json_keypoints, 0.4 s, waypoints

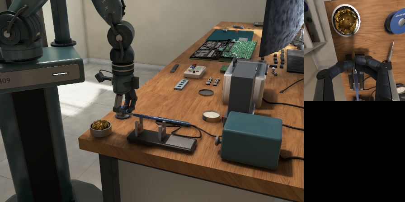R 311 261 69, 0 0 -100, -70 71 0, 1, tips 0 -8 108, 10 7 109, -10 7 109. Camera 1046 40 446, -85 35 -40, 39 92 -1
{"arm": {"points": [311.1, 261.1, 189.3, 318.3, 253.3, 69.3, 303.7, 268.2, 69.3], "thumb": [0.0, -8.0, 107.8], "index": [9.7, 7.1, 108.6], "middle": [-9.7, 7.5, 109.2]}}

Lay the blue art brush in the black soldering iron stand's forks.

{"arm": {"points": [313.9, 264.6, 166.2, 320.8, 257.0, 46.2, 306.9, 271.8, 46.1], "thumb": [0.0, -1.1, 103.4], "index": [9.7, 1.4, 105.6], "middle": [-9.7, 1.9, 105.4]}}
